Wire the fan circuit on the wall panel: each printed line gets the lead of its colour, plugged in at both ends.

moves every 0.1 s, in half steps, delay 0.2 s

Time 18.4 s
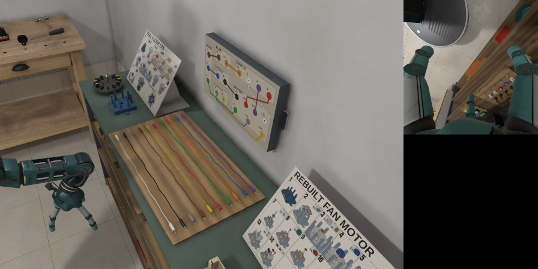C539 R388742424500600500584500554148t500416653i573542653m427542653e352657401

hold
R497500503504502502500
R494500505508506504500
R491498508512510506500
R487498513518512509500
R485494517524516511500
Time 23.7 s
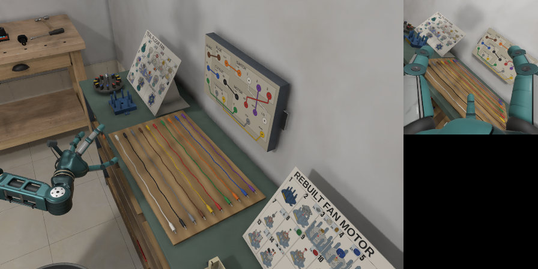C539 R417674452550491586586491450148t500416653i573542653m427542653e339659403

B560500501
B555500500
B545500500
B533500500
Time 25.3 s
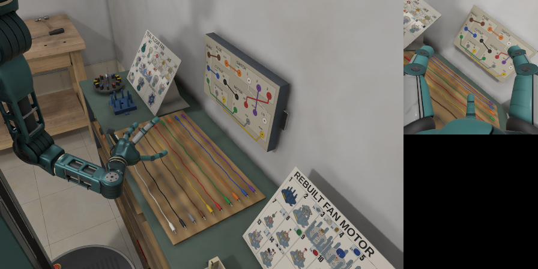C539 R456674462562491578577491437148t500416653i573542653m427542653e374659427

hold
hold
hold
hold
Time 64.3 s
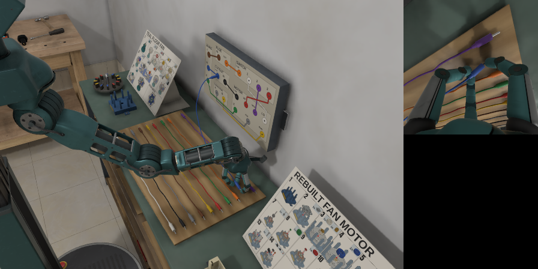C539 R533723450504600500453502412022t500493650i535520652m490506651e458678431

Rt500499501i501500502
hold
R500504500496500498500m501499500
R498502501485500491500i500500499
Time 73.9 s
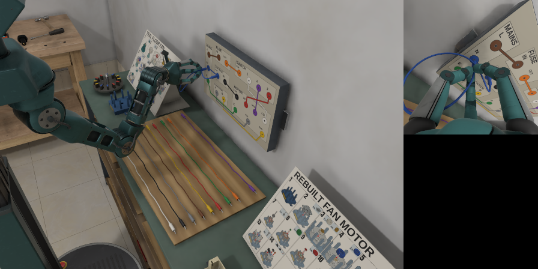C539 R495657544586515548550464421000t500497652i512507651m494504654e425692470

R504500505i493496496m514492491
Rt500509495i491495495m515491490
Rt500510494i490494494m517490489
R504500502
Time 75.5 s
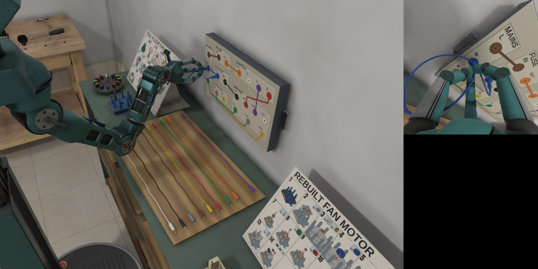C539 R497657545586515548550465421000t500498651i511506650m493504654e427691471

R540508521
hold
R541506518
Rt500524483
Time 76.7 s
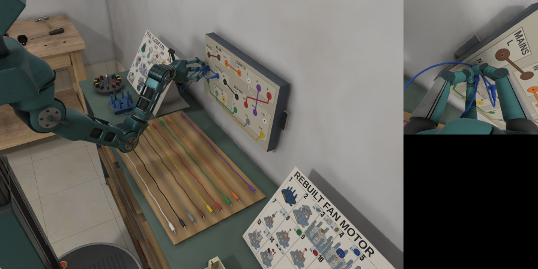C539 R501658550586515549551464422000t500501650i509505649m492504654e429689472

R483496470
R492496478
Rt500520485i475486480m536479468
hold
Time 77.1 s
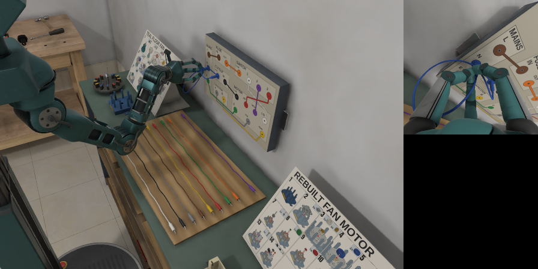C539 R497658547586515549551464422000t500502649i509505649m492505654e427691471

Ri474485479m537479467
Rt500521484
hold
hold
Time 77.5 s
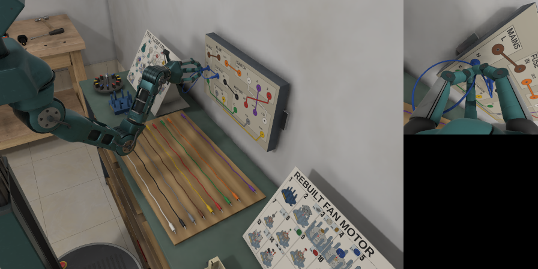C539 R496657546586515549551464422000t500502649i509505649m492505654e426691470

hold
Rt500519486i476486481m535480469
Rt500507494i484491490m523487482
Rt500490500i498499499m504498494
Rt500482503i505503503m494504498
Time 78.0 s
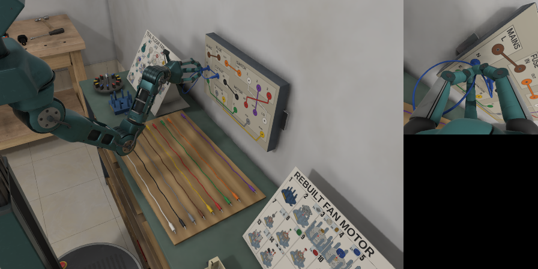C539 R496657546586515549551464422000t500502649i509505649m492505654e426691470

hold
Ri506503503
Ri504502502
hold
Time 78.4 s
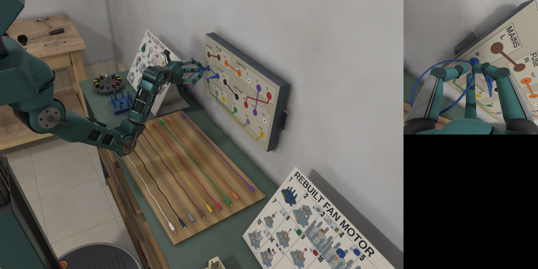C539 R497657545586515548550464421013t500485652i513507652m487507652e426691470

hold
R497500500503500495500i499500500
R499500498507500489500
R499500496507500487500
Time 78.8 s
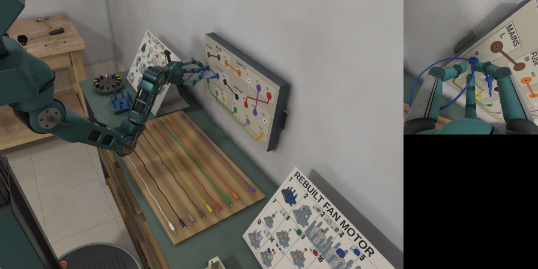C539 R497657545586515548550464421018t500483652i516509653m486508652e427691470

R499498498509500485500
R499500498507500487500
R499500498505500491500
hold
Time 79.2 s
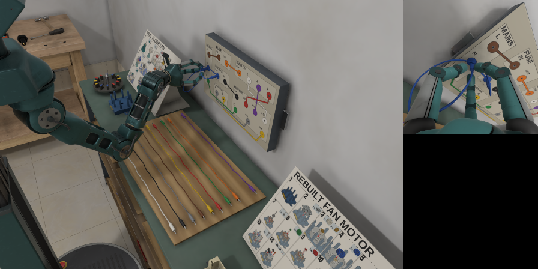C539 R497657545587503549546464419017t500483652i515508653m486508652e424694467

hold
R500500500
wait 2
R501500502t500505500i495497500m504498500
R501498502502500499500
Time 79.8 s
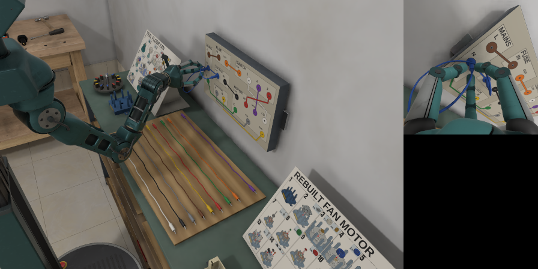C539 R497657544587500549545464419017t500483652i515508653m486508652e423696466

Rt500505500i495497500m504498500
Rt500503499i495497498m504498499
Rt500510495i486492492m514492492
Rt500517490i478487484m522487485
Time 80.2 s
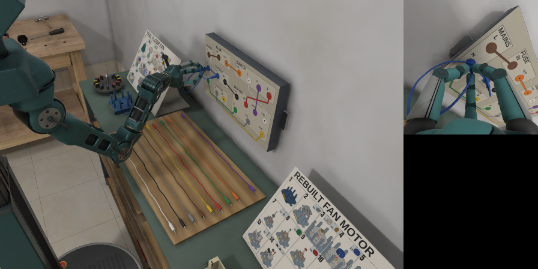C539 R497657545587499549545464418007t500488652i510506653m489506653e423696466

R505500503m521488485
R509500505t500509495i485491490m516491490
R515500509t500509495i484491490m516491490
R520502512t500510494i483490488m517490488
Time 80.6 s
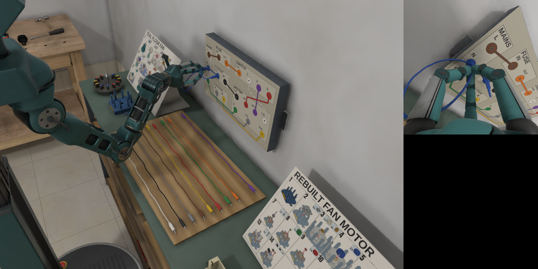C539 R497657545587499549545464418000t500493650i507504651m491505652e423696466

R526502513t500511494
R527502514
R529502513t500513493i480489486m520488487
R530502515t500515491i478487483m524486484
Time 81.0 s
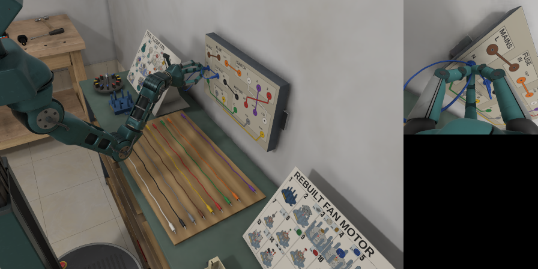C539 R498656546587500549546464418000t500493650i507504651m491505651e424695467

Rt500517490i476486481m526485482
Rt500516490i477487482m525486483
Rt500515491i478487483m523486484
Ri477487483m524486483
Rt500516490i476486482m525485482
hold
R527502514t500518489i475485480m527484480
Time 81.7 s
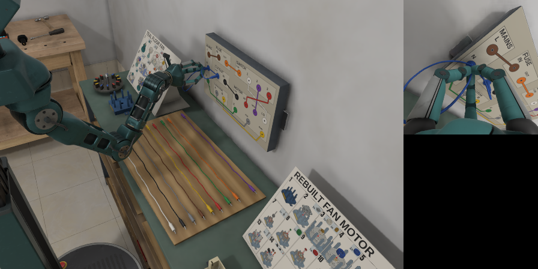C539 R498656546587500549545464418000t500494650i507504650m491505650e424694467

R515502506i474485479
R502502499
R499502496
R496502495
Rt500517489i475486480m526485480
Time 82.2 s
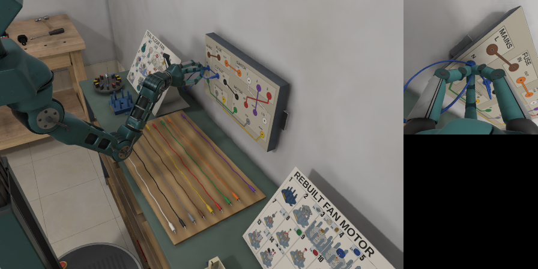C539 R498656546587500548545464418000t500494650i507504651m491505651e423695467

Rt500516490i476486482m525485482
Rt500515491i477487483m524486483
Ri478487484m523487484
Rt500514492i479488485m522487485
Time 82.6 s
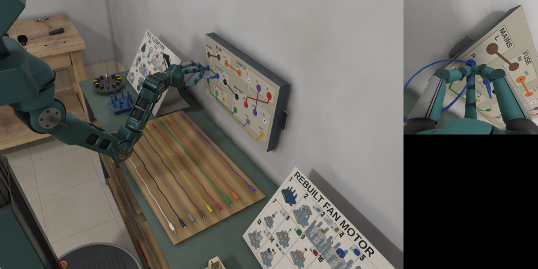C539 R498657545587499549545464418000t500494650i507504651m491505651e423695467

Rt500513492i481489486m521488486
Rt500512493i482489487m520489487
Rt500507495i487493491m514492491
Rt500497499i499499497m503498497
Rt500491502i507504501m496503501
Rt500490502i507504501m494503501
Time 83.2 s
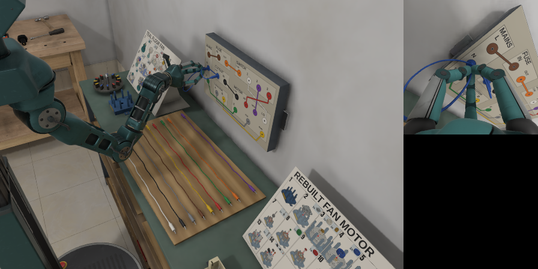C539 R498657545587499549545464418000t500493650i507504651m491505652e423695467

Rt500492502i507504502m494503501
Rt500497501i504502501m497502501
R499500498i501501500
R496500498t500501500
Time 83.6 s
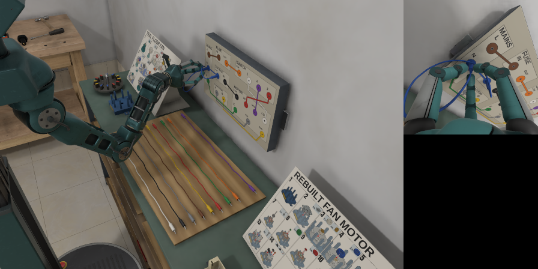C539 R498657545587499549545464418016t500483652i514508652m486508652e423695466

R488500492m501500500
R479500486
R468500480
R458500477498500501500
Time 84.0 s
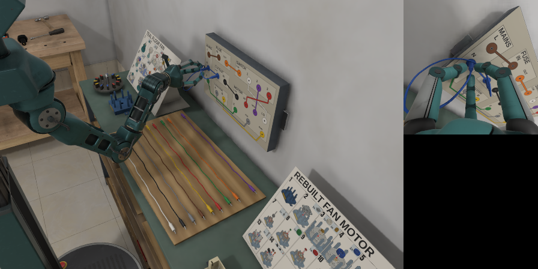C539 R497657545587499549545464418018t500483652i515508652m485509653e422696466

R450506473499500508500
R446514477498498517500
R454524488496494527500
R466530499495494532500
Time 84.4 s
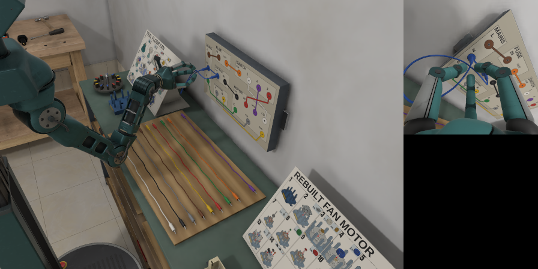C539 R488657540587502549546465419017t500483652i515508652m485508653e418699464

R477534506496494537500
R482536512495494538500
R486538514495494538500
R487538516495496538500
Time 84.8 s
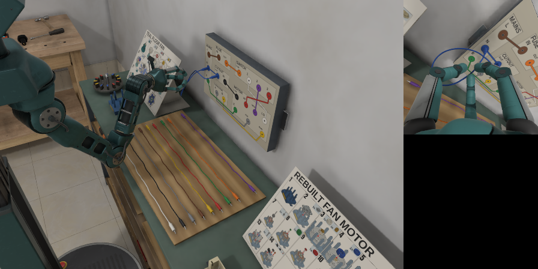C539 R480664539583522552556475421017t500483652i515508652m485508653e417699464

R491538518495496538500
R492536519493496536500
R492536519492496538500
R491536520492498538500
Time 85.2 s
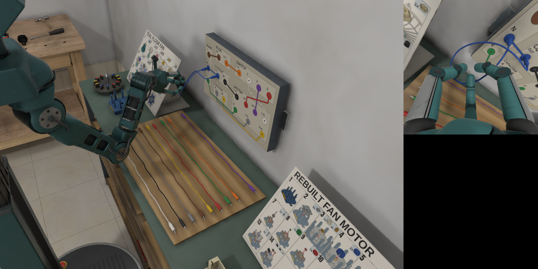C539 R477673543572545554564489424017t500483652i515508652m485508653e421696467

R491536520492498538500
R491536520493498536500
R492536519493498536500
R492536519492500538500
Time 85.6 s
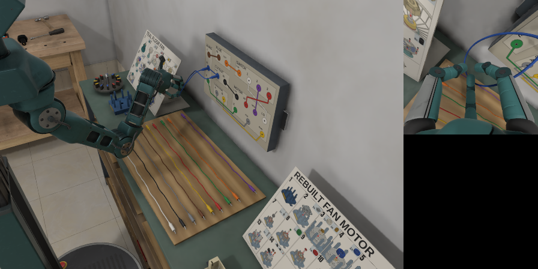C539 R474681547555565552567503425017t500483652i515508652m485508653e425692470

R491536520492500538500
R491536520492500538500
R489536519492500538500
R487536519492500538500
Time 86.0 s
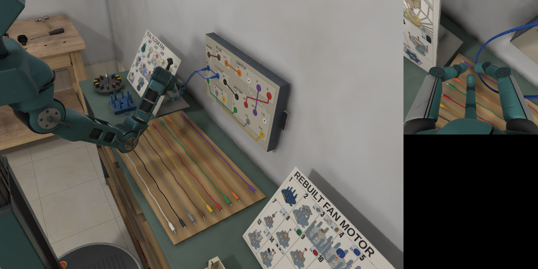C539 R472689551535580549564517425017t500483652i515509652m485508653e429688472

R487536519491500536500
R487536519491500536500
R483538517491500536500
R479546515489500537500i496498500
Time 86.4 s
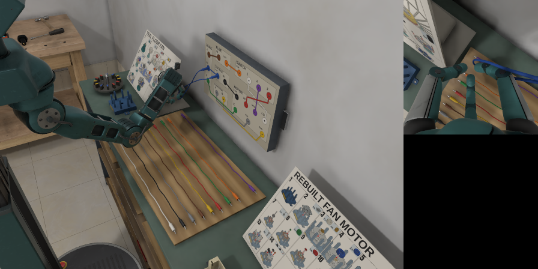C539 R469697555512589544558530424018t500483652i515509652m485508653e433683475

R477556516489500534500i492495498
R475568517490500532500i487492497
R478578520490498529500i482490495
R481586521492498525500i477487494
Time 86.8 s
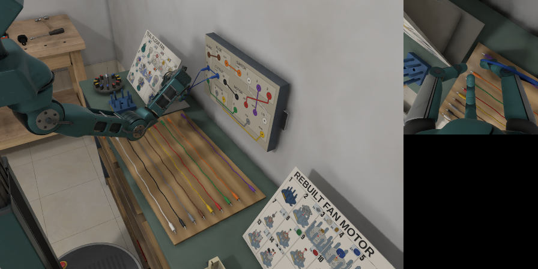C539 R468700557494591540549538422027t500483652i527516656m485508653e437677477

R501510514498500501500t500498500i475485493m499501500 B500500500
R495504509i472484491
Ri474485490
Ri483490492
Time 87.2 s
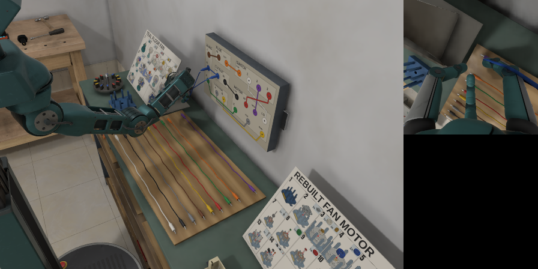C539 R470700558494592539547537420027t500483652i526515655m485509653e438674479

hold
R487528503
Ri490494496
R489528509i492495497
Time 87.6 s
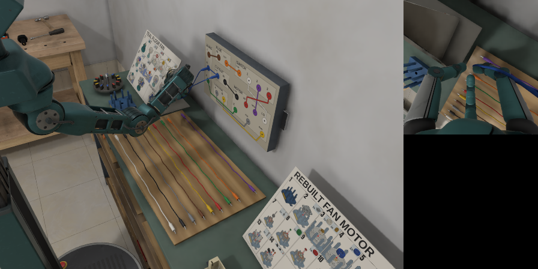C539 R471698559494592539547537420016t500481652i511506650m484509653e439674479

R488526504i493496497
R490524503i494496497
R490524503i495497497
R491522505498498507500i496498498
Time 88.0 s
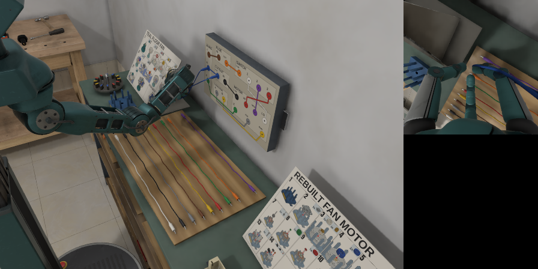C539 R471698559494592539547537420016t500481652i511506651m484509653e439674479

R491520505i496498498
R491518505i496498498
R493516503i496498498
R493508501i497498499
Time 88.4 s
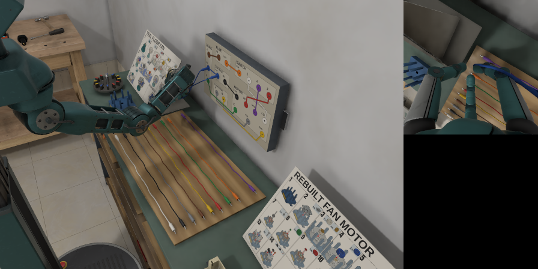C539 R471698559493592539547537420018t500481652i513507651m484509653e439674479

R492494496
R487478490i497498499
R483466483i498499499
R475462476
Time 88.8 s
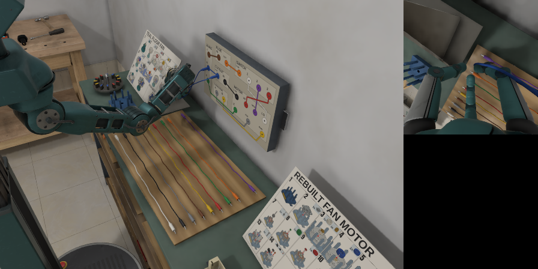C539 R470697558492592538547537420018t500481652i514508652m484509653e439673479

R469464474i501501500
R467476478i504502502
R472486484
R485496491i503502501
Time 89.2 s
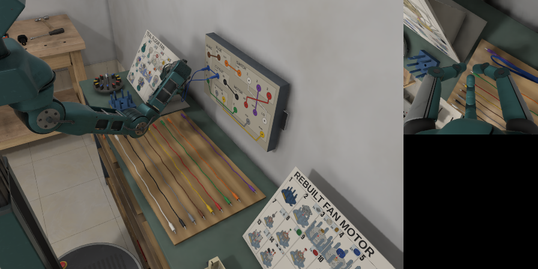C539 R465689554491592538547538420017t500481652i512507651m484509653e438676478

R495500497
hold
hold
hold
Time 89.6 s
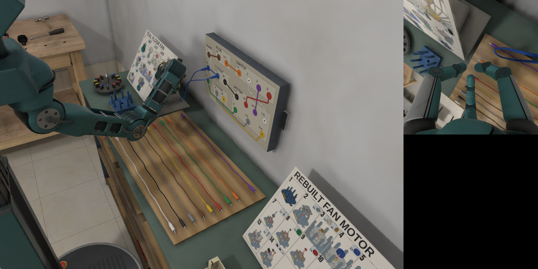C539 R461688552490592538547538420020t500481652i515509652m484509653e437678477

hold
hold
hold
hold
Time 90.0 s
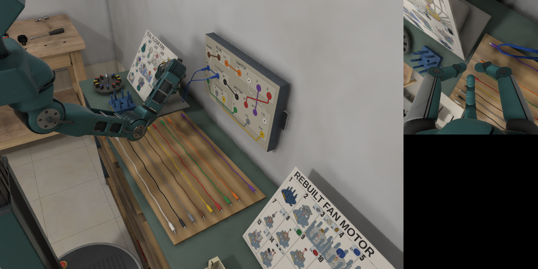C539 R461688552490592538547538420020t500481652i516509652m484509653e437678477

hold
hold
hold
hold
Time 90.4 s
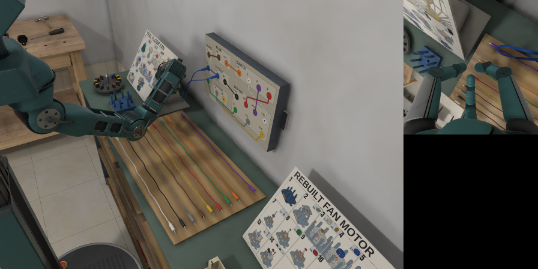C539 R461688552490592538547538420020t500481652i516509652m484509653e437678477

hold
hold
R497504500503502495500t500505500i496498500m505497500
R497508500508504488500
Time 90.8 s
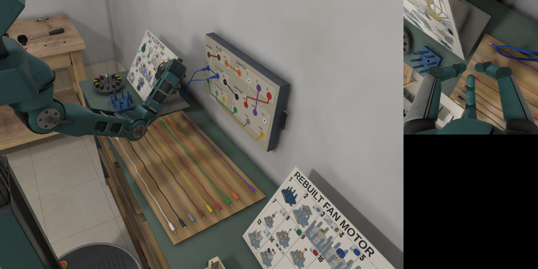C539 R461688552490592538547538420020t500481652i516509652m484509653e437678477

R496512501511506481500t500505500
R496512501514508476500t500505500i496498500m504498499
R495514504517510473500i496498500
R498516504519512472500t500503499i497498499m505497498
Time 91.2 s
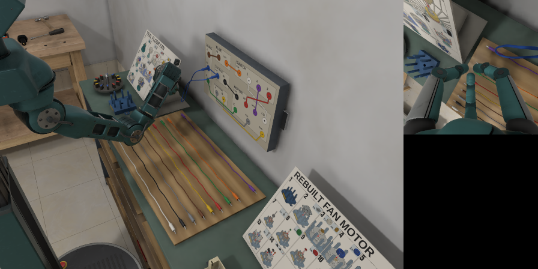C539 R461689552501590543548538421010t500487652i512507652m489506653e434682475

R502514506519512469500t500501500i499499500m501499500
R503512507519510469500t500502499i497498499m503499499
R505510509519510469500t500506497i493496496m506496496
R508510509519512469500t500500501i500500501m499500501
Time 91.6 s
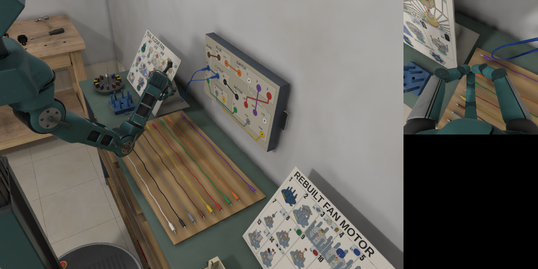C539 R462692554524581553549537421003t500490652i509505652m492505652e425692470

R512508511519512469500t500499501
R513508513517510471500
R513508513517510471500
R514508514519512469500
